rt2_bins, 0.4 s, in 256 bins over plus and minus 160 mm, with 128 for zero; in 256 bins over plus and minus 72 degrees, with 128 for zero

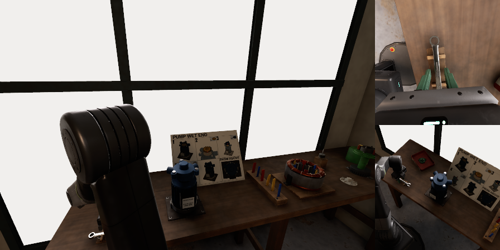R 390 232 785, 0 0 -100, 99 12 0, 33. Base. Camera -76 -8 1350, 95 -9 -30, -10 -100 0

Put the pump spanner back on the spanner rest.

0 128 128 175 128 128 128 85 128 128 128
